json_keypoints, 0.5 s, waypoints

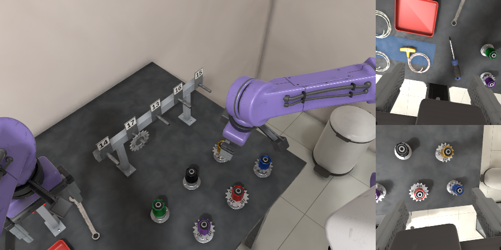R 410 -304 1075, 22 -23 -95, 17 -95 27, 94. L 529 106 1129, 0 0 -100, 0 -100 0, 94. Camera 172 101 1686, 44 -45 -78, -72 -69 -1
{"right": {"points": [383.1, -276.4, 1188.2, 399.8, -250.4, 1059.0, 419.8, -358.3, 1090.2]}, "left": {"points": [529.0, 106.2, 1249.0, 529.1, 49.2, 1128.9, 529.1, 163.2, 1129.0]}}

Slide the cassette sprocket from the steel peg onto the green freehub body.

{"right": {"points": [412.2, -208.7, 1091.1, 473.3, -223.9, 974.2, 506.3, -295.8, 1056.3]}, "left": {"points": [528.9, 106.3, 1249.1, 529.0, 49.4, 1129.1, 529.0, 163.4, 1129.1]}}
